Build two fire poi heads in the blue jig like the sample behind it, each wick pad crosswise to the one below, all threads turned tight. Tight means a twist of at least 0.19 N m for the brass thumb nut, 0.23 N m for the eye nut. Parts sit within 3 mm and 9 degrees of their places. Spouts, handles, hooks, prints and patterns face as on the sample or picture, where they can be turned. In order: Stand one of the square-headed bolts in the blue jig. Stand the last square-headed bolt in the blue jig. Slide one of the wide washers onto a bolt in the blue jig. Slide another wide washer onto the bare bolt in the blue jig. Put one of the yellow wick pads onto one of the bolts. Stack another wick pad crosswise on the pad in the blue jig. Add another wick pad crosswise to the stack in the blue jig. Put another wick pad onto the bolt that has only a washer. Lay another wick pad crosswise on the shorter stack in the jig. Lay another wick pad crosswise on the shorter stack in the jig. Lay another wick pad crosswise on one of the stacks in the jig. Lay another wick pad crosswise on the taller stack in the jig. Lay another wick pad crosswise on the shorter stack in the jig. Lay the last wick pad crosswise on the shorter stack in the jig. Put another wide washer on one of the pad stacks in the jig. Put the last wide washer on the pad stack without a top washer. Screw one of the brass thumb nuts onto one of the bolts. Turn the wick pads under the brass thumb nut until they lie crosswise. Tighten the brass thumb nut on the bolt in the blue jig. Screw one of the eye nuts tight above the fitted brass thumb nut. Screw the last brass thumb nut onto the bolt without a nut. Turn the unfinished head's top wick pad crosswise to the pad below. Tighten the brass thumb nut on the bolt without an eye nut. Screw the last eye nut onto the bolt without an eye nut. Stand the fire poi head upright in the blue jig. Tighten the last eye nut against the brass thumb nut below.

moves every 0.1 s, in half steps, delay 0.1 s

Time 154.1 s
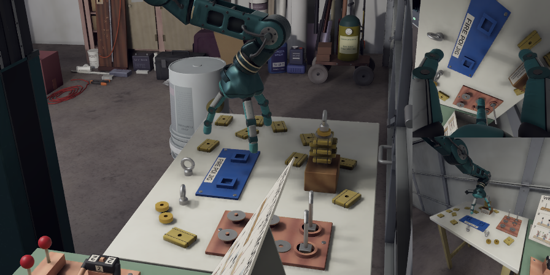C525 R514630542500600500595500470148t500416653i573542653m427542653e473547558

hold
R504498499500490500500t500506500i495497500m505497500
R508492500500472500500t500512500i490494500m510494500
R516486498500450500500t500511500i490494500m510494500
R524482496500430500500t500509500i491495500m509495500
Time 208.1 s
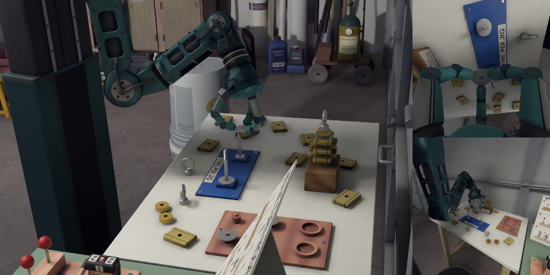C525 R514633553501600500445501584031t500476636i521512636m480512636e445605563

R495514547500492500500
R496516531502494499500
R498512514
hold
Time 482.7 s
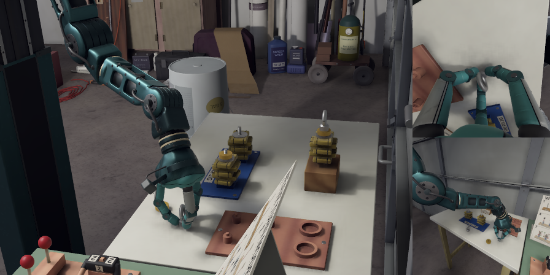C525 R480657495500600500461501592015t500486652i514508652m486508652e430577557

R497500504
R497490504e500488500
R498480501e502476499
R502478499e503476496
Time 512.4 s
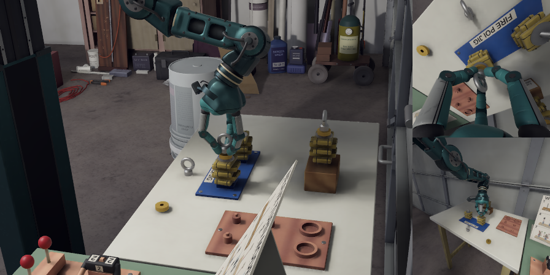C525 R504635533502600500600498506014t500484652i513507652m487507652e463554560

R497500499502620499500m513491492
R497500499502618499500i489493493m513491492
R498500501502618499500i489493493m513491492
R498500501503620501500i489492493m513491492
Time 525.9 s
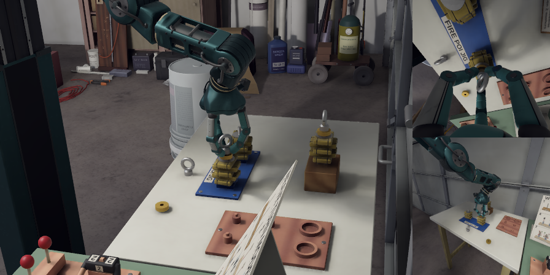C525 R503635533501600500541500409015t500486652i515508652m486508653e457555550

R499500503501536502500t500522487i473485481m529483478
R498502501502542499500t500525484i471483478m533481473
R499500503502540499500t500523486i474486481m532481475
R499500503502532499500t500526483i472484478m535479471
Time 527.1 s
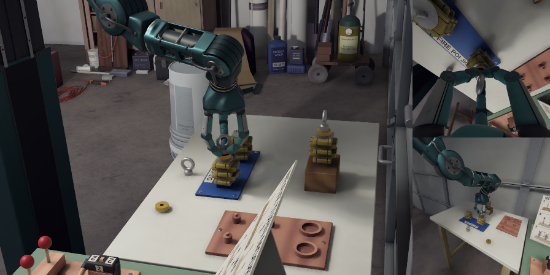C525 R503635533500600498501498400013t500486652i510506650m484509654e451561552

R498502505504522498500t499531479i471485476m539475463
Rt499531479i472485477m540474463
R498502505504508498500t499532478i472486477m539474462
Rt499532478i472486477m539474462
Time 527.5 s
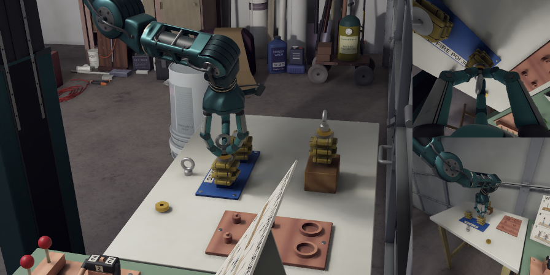C525 R503635533500600498493498400013t500484652i509505650m485509654e449562553

Rt499532478i473486478m539474462
Rt499526485i479489485m532479474
R500502504504502498500t500509496i492496496m512492494
R499502503502500499500t500499500i501500500m499500500
R499502503502492499500t500499500m499501500
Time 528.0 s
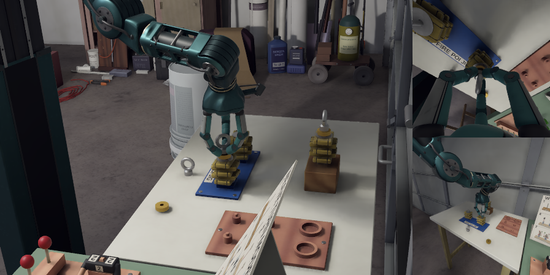C525 R503635533500600499492499400014t500483653i510506650m484509654e449562553

R499502503502482499500t500499500i501501500m498501500
R500502500502462499500t500498500i501501500m498501500
R499502498500448500500t500494499i505503500m495503499
R500500500500460500500i508505501
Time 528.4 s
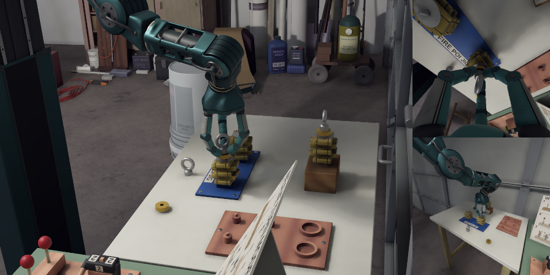C525 R503635533501600499512499401019t500481653i511507650m482510654e451560552

Rt500497500i510506502m498501499
Ri506504502
Ri502501501
hold
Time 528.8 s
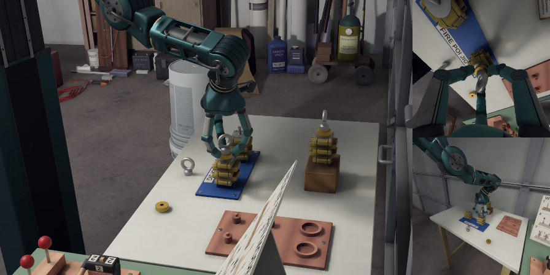C525 R503636533501600499524499403031t500477653i521512652m479512653e454558551

hold
R501500497
R503500496
hold
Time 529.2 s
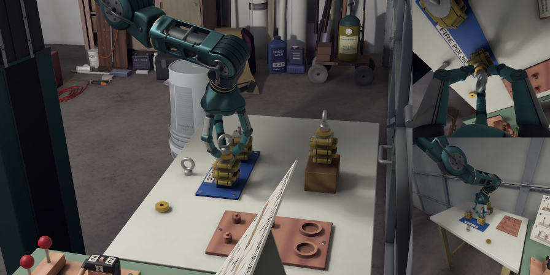C525 R503636533501600499524499403030t500477653i520512652m479512653e455557551

hold
hold
Rt500505500i496498500m505497500
hold
Rt500505500i496498500m505497500
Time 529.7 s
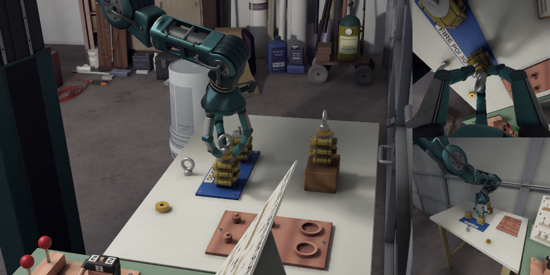C525 R503635533501600499524499403026t500479653i519511652m481511653e455557550

Rt500506500i496498500m505497500
Rt500506500i496498500m505497500
Rt500500499i496498500m505497500
Rt500502499i499500500m502499499
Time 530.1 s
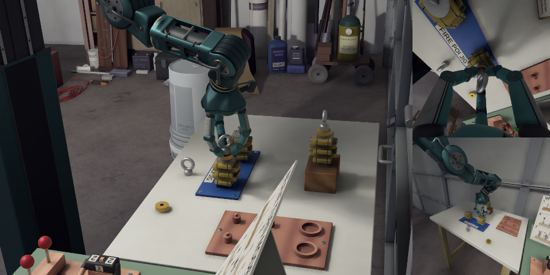C525 R503635533501600499524499403017t500484653i515509653m485508654e455557550

Rt500507497i495497497m507496496
Rt500512496i489494494m511493493
Rt500513494i486492492m515491491
hold
Rt500510495i487492493m512493493
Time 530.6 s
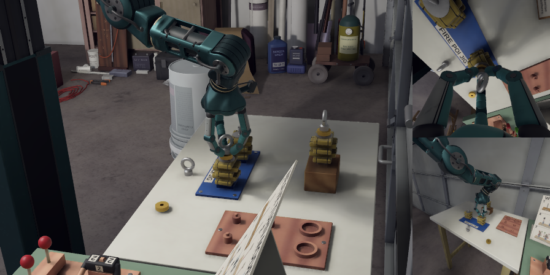C525 R503635533501600499524499403015t500485653i515508653m487508653e455557550

Rt500508496i489494494m510494494
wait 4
R498500501
hold
hold
hold
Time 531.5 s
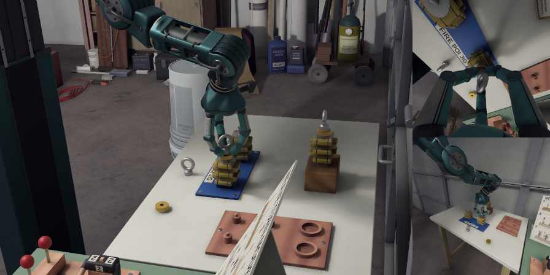C525 R503635533501600499524499403015t500485653i515508653m487508653e455557551

R497500504501508502500t500514493i482489489m517490490
R496500504501518502500t500522488i474484481m526485482
R497500504503528501500t500524486i471483478m529484479
R497500504503534501500t500525485i470482476m531483476
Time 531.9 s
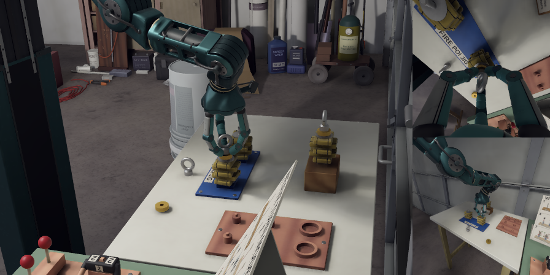C525 R503635533500600499516499401015t500486652i514508652m486508653e453559551

R496502502500532500500t500527483i468482474m535480472
R496502502500526500500t500530480i466480470m538478467
R496502504503516501500t500532478i465480468m540477464
R497502504i467481470
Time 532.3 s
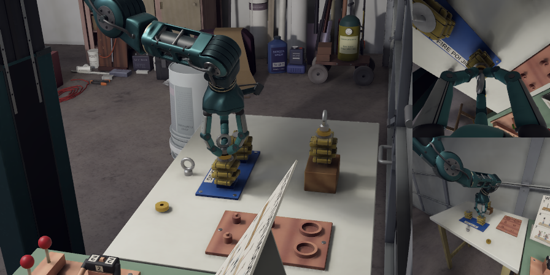C525 R503635533500600499496499400013t500485652i511506650m485509654e450562553

Ri468482472
hold
Rt500525485i475485481m532481476
R499500503t500509496i491495495m512493494
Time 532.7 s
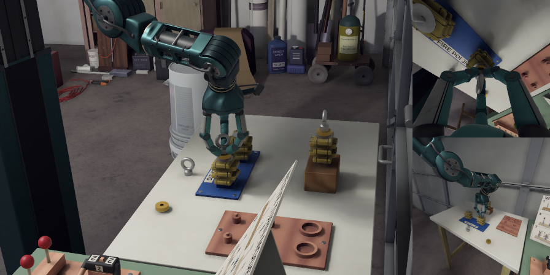C525 R503635533499600499496499400013t500485652i511506650m485509654e450562552

R499498503t500499500i501500500m499500500
Rt500499500m499501500
Rt500498500i501501500m498501500
Rt500498500i502501500m498501500
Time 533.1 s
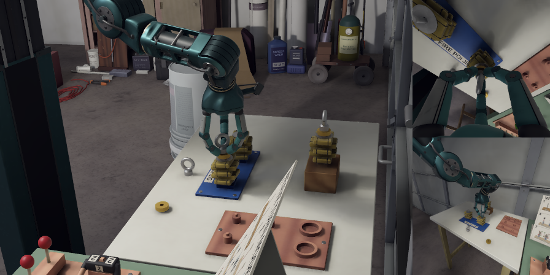C525 R503635534500600500495500400017t500483653i512507651m483510654e449562553

Rt500494499i505503500m496503499
Rt500489500i512507501m492505499
Rt500488500i513507501m491505499
Rt500492500m494503499
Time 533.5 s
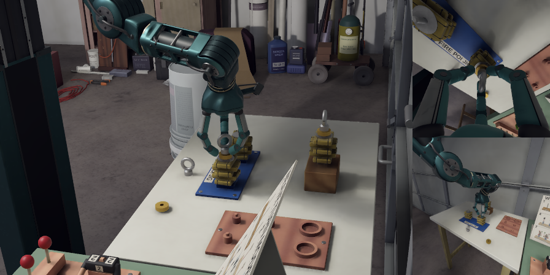C525 R503635534500600500495500400033t500475653i520511651m478513653e449562552

Ri504502501
hold
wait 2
R500476500
R499450498500502500500
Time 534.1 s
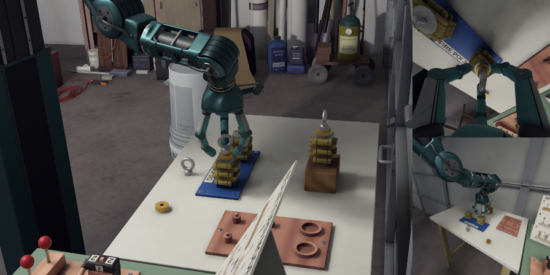C525 R503635534500600500495500400044t500469652i526515653m474515652e449562552

R495436489500516500500
R489436479500534500500
R480454463500556500500
R471476450500570500500
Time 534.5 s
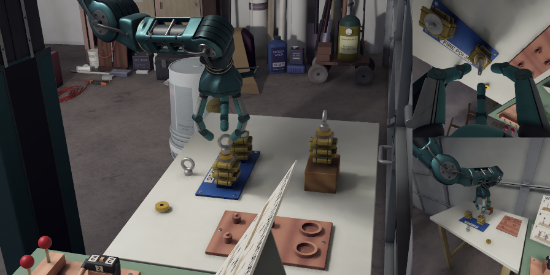C525 R502623531500600500483500401044t500469652i526515653m474515652e446565553

R460500442500574500500
R449516438500570500500
R433536442500552500500
R419550449500530500500
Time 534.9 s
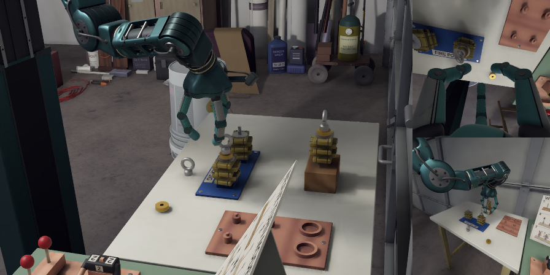C525 R494622520500600500437500423044t500469652i526515653m474515652e436569552

R413564460500500500500
R416574475498474501500
R428580486498462501500
R445578496498462501500
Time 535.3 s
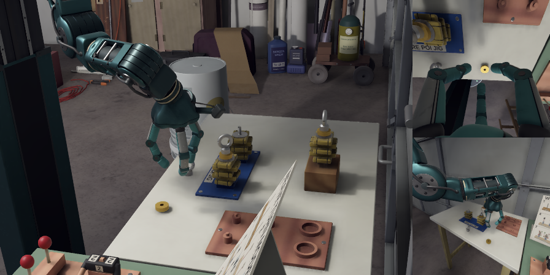C525 R476634511500600500433500426044t500469652i526515653m474515652e427572552

R464566500500472500500
R482550500500484500500
R496528500
hold
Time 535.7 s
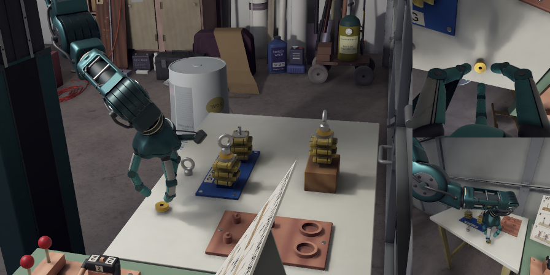C525 R468649510501600500450501414044t500469652i526515653m474515652e426571549

R500500500
hold
R500502500t500503500i498499500m502499500
R498512501t500504499i495497498m505497499
R497522504500498500500t500513495i483490492m517490493
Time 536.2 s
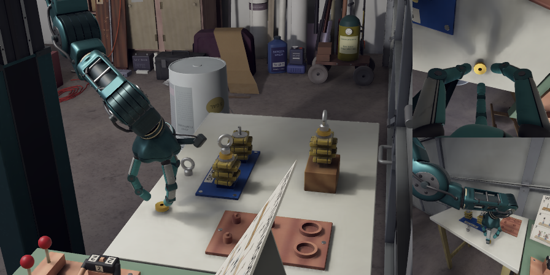C525 R468650510500600500450500413043t500470652i526515653m474515652e426571548

R497528504t500503499i496498499m503498499
R498526501t500497502i504502503m496502502
R500518500i509505504
R500512500
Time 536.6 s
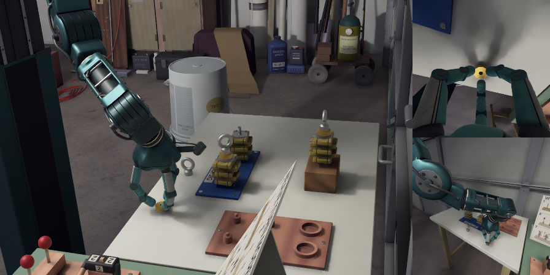C525 R467655511500600500451500413029t500476651i519511651m481511650e427570547

Rt500499500
hold
hold
Rt500505500i496498500m504498500
hold
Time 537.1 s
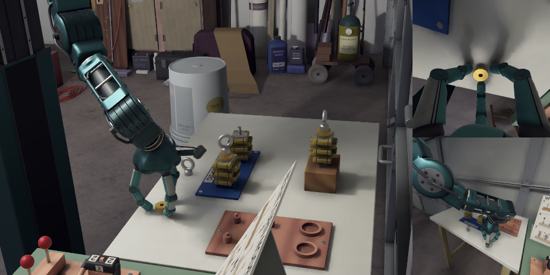C525 R467657511500600500451500413038t500472652i524514652m477514652e428569546

Rt500505500i496498500m504498500
Rt500505500i496498500m504498500
Rt500505500i496498500m504498500
Rt500505500i496498500m504498500
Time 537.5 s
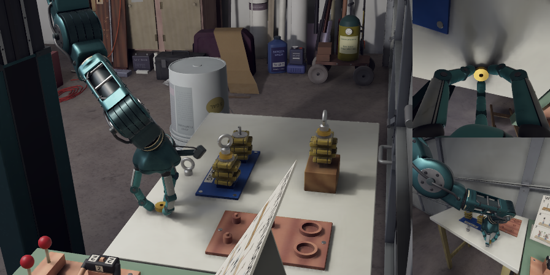C525 R467657511500600500451500413027t500479653i519511652m481511652e428569546

Rt500503499i497498499m504498499
Rt500508496i489494495m511494495
Rt500514493i482490490m517490490
Rt500515492i481489489m519489489
Rt500514493
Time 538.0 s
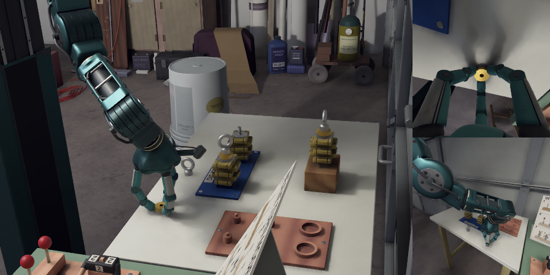C525 R467657511500600500451500413023t500481652i518510652m483510652e428569546

Rm517490490
hold
hold
R508480498497492499500
